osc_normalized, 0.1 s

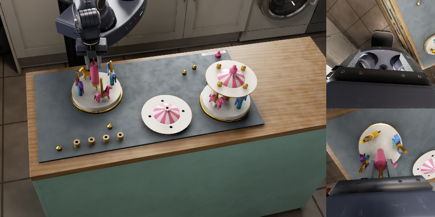R 248 -484 178, 1 0 -100, 86 50 1, 31. L 304 55 423, 0 0 -100, 0 -100 0, 110. Base. Camera 919 -1418 1276, -24 60 -76, 90 42 6

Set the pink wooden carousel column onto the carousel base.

[0.000, 0.000, -0.010, 0.000, 0.000, 0.000, 1.00, 0.000, 0.000, 0.000, 0.000, 0.000, 0.000, -1.00, 0.000, 0.000, 0.000]
